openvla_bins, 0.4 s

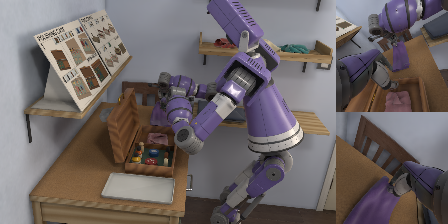R -39 -53 2024, -4 89 45, 4 -45 89, 0, tips 16 40 123, 17 55 124, 6 45 63, -10 43 56. L 2 17 1721, -12 82 56, 31 57 -76, 24, tips 15 -20 124, 15 -74 126, 6 -44 74, -10 -40 66. Base. Camera 826, 5 -92 -39

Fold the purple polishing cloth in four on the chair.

127 138 135 124 128 128 0 128 128 128 128 128 128 128 128 128 128 128 128 128 128 128 128 128 128 63 128 128 128 128 128 128 128 128 128 128 128 128 128 128 128
